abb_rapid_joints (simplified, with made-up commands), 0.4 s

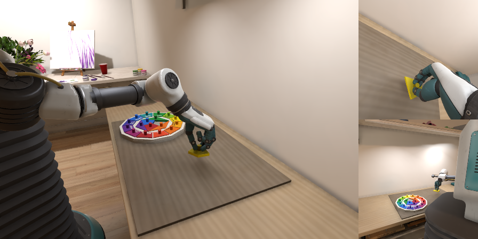R joints -4 56 87 28 -59 51, 405 -610 79, -4 1 -100, 71 -70 -3, 6, tips 15 36 124, 24 56 125, 6 57 125, -10 40 64, -21 39 57. Torso joints 357. Base. Camera -52 -928 407, 70 60 -39, 64 -76 -3
MoveAbsJ [-4.1,55.5,87.3,28.0,-58.8,51.2], v10, fine, tool0;
g_MoveTo 5.5;
Set_thumb [14.5,35.7,124.1];
Set_index [24.1,55.7,125.3];
Set_middle [6.0,56.8,124.7];
Set_ring [-9.9,40.0,64.1];
Set_little [-20.9,38.9,57.5];
Set_torso [356.6];
Set_base [0.0,0.0,0.0];

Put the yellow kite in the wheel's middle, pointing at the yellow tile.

MoveAbsJ [16.6,25.7,85.9,-7.2,-88.3,61.4], v400, fine, tool0;
g_MoveTo 1.6;
Set_thumb [15.7,38.1,123.7];
Set_index [23.0,53.3,124.8];
Set_middle [6.0,56.3,124.4];
Set_ring [-10.0,40.1,64.0];
Set_little [-20.6,38.9,57.3];
Set_base [-0.1,-0.1,0.0];
